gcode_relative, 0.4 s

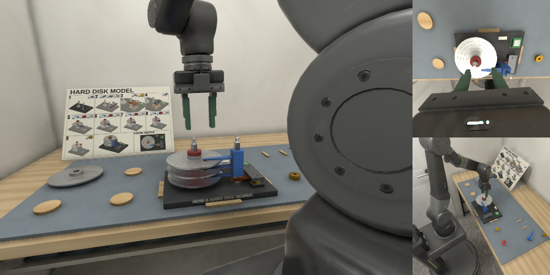R 445 26 174, 0 -1 -100, -10 -99 1, 48. Base. Camera -23 175 261, 92 -32 -24, -34 -94 -3

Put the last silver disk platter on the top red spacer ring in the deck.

G91 G1 X53.8 Y92.1 Z-17.8 A0.2 B0.2 C8.4 S48.1
